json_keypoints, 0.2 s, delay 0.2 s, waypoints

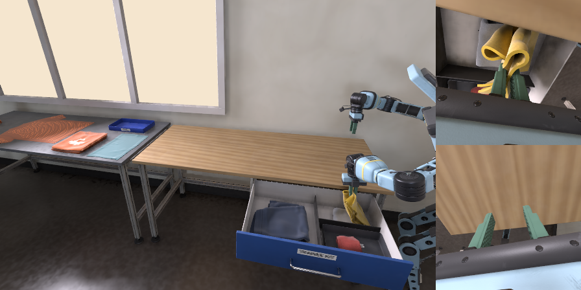R 522 -136 378, -4 9 -100, 30 -95 -10, 50. L 437 285 176, -11 -2 -99, -95 -29 12, 9. Base. Camera 455 1591 1031, 49 -76 -44, -85 -53 -3
{"right": {"points": [526.6, -147.3, 497.9, 511.6, -103.3, 381.9, 532.6, -169.2, 375.0]}, "left": {"points": [451.0, 287.7, 295.1, 423.8, 280.6, 177.6, 451.1, 288.9, 174.3]}, "base": [0.0, 0.0, 0.000]}

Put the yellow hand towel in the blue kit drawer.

{"right": {"points": [526.5, -147.8, 498.0, 511.9, -103.0, 382.3, 533.0, -168.9, 375.1]}, "left": {"points": [482.1, 298.0, 262.8, 460.3, 292.9, 144.3, 484.1, 300.1, 142.2]}, "base": [0.0, 0.0, -0.001]}
